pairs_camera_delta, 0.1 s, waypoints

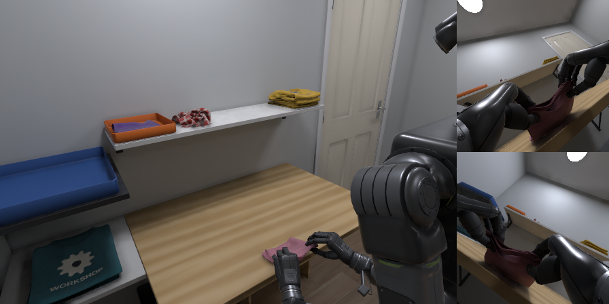R 296 341 918, -74 21 64, -35 -93 -10, 1, tips 16 40 123, 20 57 125, 4 55 125, -13 52 122, -27 53 110. L 203 361 877, 5 4 100, 3 100 -4, 1, tips 15 -36 126, 20 -53 126, 4 -52 126, -13 -48 122, -28 -48 110. Base. Camera 1493, -5 -94 -35

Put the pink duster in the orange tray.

R: position x=-15 y=-48 z=+7 rotation rx=-2.1 ry=+10.6 rz=+0.5 grip=-1 thumb thumb_x=+0 thumb_y=+13 thumb_z=-5 index index_x=+0 index_y=-10 index_z=-4 middle middle_x=+0 middle_y=-4 middle_z=-2 ring ring_x=+0 ring_y=+0 ring_z=-1 little little_x=-1 little_y=+1 little_z=+0 | L: position x=-23 y=-54 z=+22 rotation rx=-3.2 ry=+9.4 rz=+4.0 grip=-1 thumb thumb_x=+2 thumb_y=-24 thumb_z=-9 index index_x=-1 index_y=+14 index_z=-5 middle middle_x=+0 middle_y=+6 middle_z=-3 ring ring_x=+0 ring_y=+1 ring_z=-1 little little_x=+1 little_y=-1 little_z=+0 | base forward=+0 left=+0 turn_left=+0.0
